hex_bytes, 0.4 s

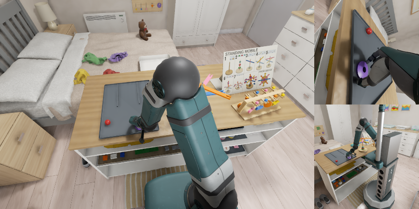R -106 726 446, 17 94 30, -86 -1 51, 39, tips 14 9 124, 15 83 125, 7 44 74. Base. Head -6 50. Camera 1525, 0 77 64, 100 0 0

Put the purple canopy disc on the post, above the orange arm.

800800800800800800CC181083F7FF80C78A8018008007E5800800800800800
